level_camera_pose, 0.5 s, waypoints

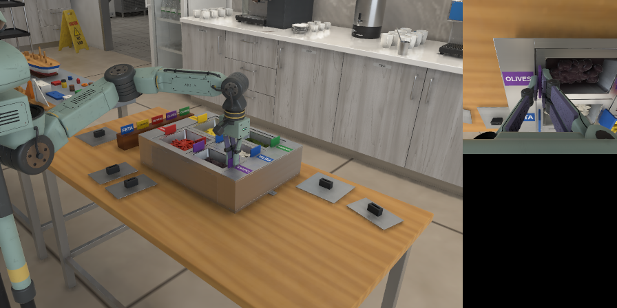R 19 608 1190, 1 100 3, -74 -2 68, 5. Base. Camera 750, 1 44 90, 100 -2 0
R505652548501600503426498568005 B500500500

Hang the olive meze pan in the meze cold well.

R505653548501600503426499568020
